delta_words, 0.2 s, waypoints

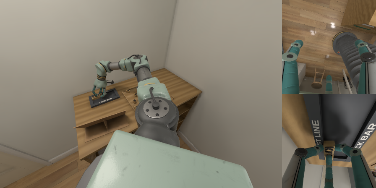R -338 528 558, -34 93 -12, 5 -11 -99, 30, tips 0 -24 146, 21 13 147, -18 11 145. L -427 325 -130, 0 100 0, 27 0 96, 142, tips 0 82 147, 71 -41 147, -71 -41 147. Base. Head -74 43. Camera 1414, 0 68 73, 100 0 0

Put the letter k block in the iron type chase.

R down 1 tipaway 0 close 4t500501500i498498499m500500500 L right 0 B500500500
